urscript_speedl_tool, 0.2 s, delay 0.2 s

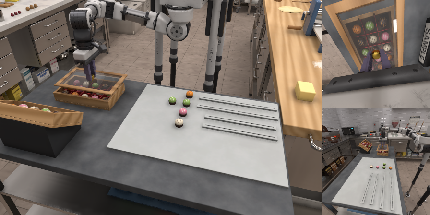R -283 496 900, 0 100 1, -28 1 -96, 23. Base. Camera 603, 0 59 81, 100 0 0

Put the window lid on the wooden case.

speedl(in_tool([-0.010, -0.006, 0.017, 0.00, 0.00, 0.00]), a=5)
rq_move(254)
set_base([0.000, 0.000, 0.00])
